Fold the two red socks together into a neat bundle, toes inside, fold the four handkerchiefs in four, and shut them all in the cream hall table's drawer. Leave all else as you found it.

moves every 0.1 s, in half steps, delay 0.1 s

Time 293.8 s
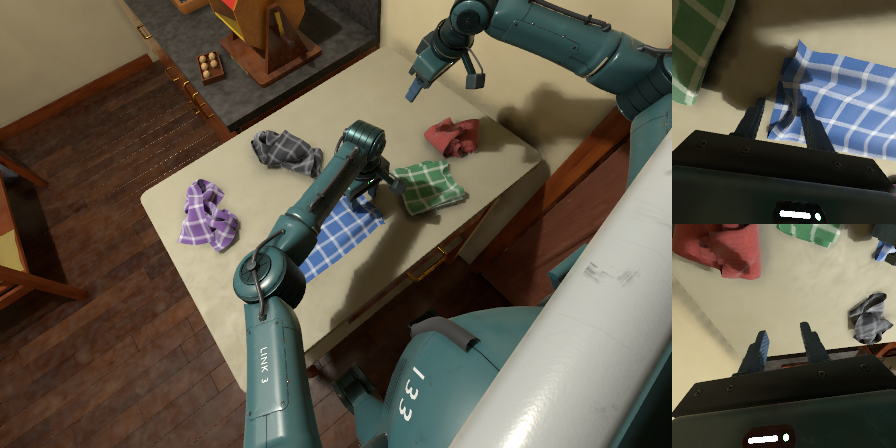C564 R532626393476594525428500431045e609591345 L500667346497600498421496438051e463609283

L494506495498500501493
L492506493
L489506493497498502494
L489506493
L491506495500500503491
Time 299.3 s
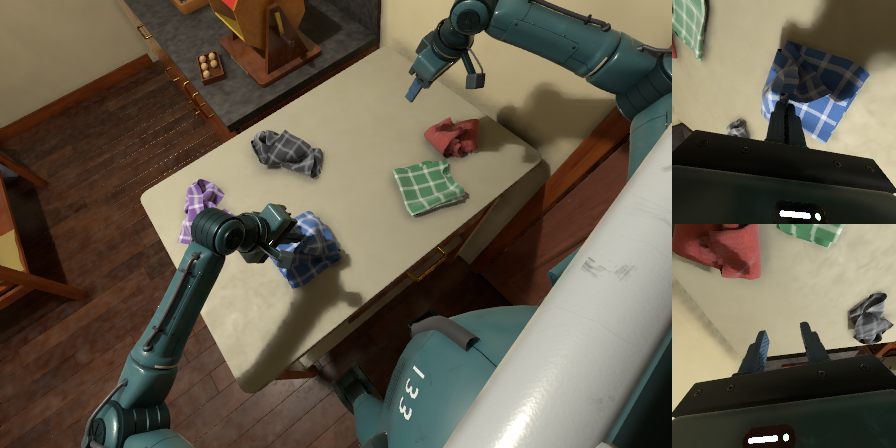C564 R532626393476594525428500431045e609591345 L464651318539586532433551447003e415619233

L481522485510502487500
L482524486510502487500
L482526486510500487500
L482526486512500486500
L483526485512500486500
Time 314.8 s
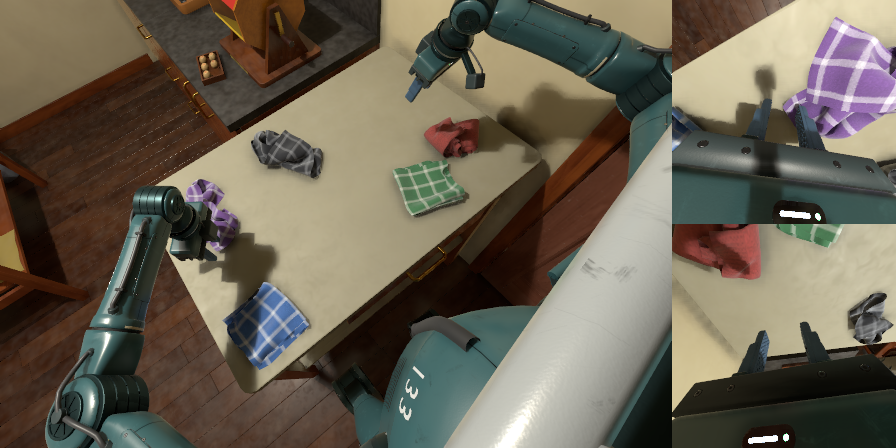C564 R531626393476594525428500431045e609590345 L414662317499600501500499600035e413606241

hold
L500500500
hold
hold
L500504500
L500508500
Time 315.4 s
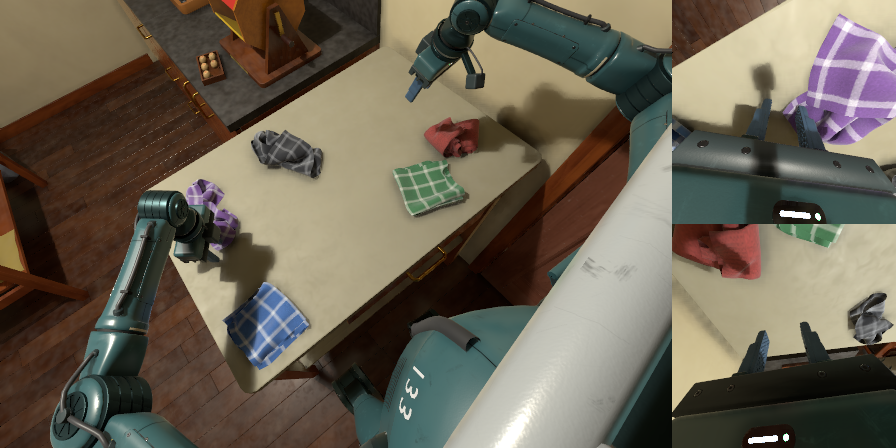C564 R532626393476594525428500431045e609590345 L414665318499600502500498600035e413607241

L500510500
L500508500
L500508500
L500510500
hold
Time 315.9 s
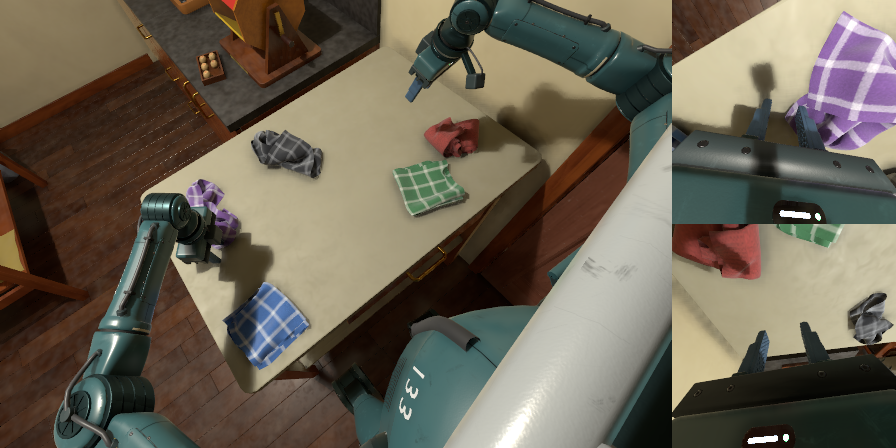C564 R532626393476594525428500431045e609590345 L414667318499600502500498600035e414608241

L500500500
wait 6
L500502500
L500506500500500500496
L500508500
L500508503500500500492
L499508506
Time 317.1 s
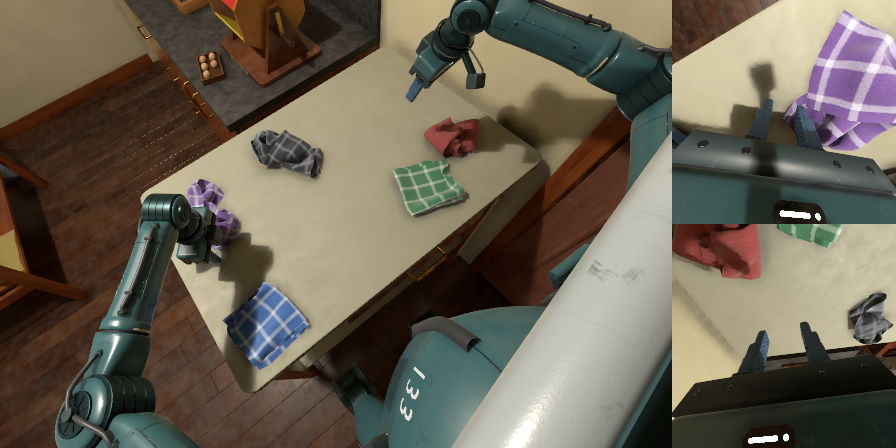C564 R532626393476594525428500431045e609590345 L414667318499600502500498600027e414608241

L499508506497500500494
L499508506
L500508503498500501495
L500508503
L500508503500500500494
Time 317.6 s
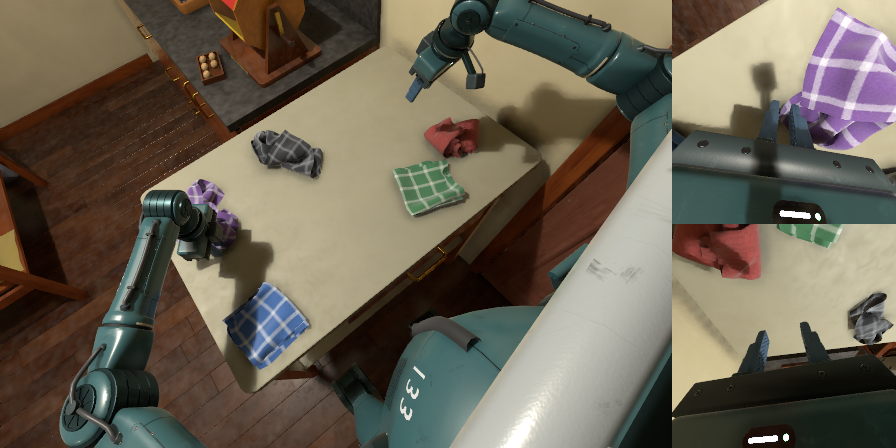C564 R532626393476594525428500431045e609591345 L414667319499600502500498600015e415608243

L499508506
L500508503497500500497
L499508506
hold
L500508503
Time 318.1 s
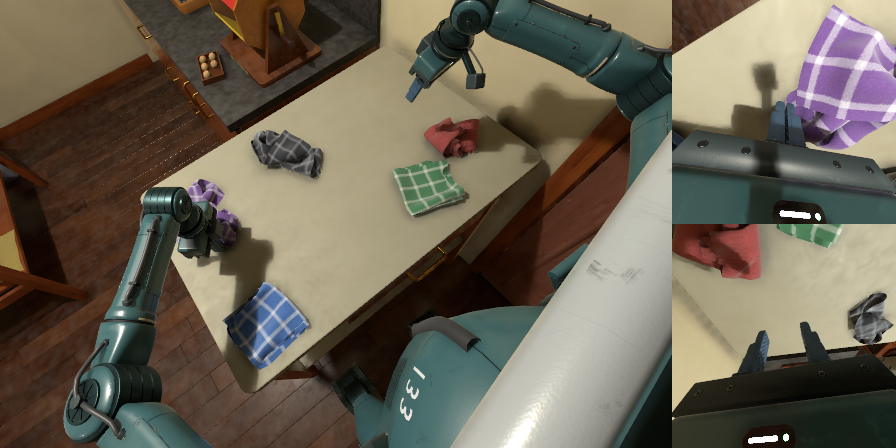C564 R532626393476594525428500431045e609590345 L414667321499600502500498600002e415608244

L499508506
hold
hold
hold
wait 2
L502476499500498500500
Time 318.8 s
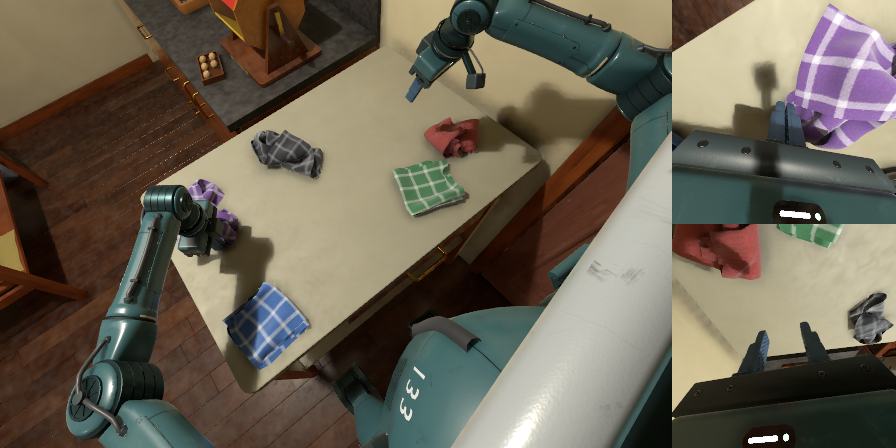C564 R532626393476594525428500431045e609590345 L414667322499600501500499600002e416608245

L503444498499494498500
L504422499500492497500
L504422499503490498500
L505422504505486496500
L508426504505486496500
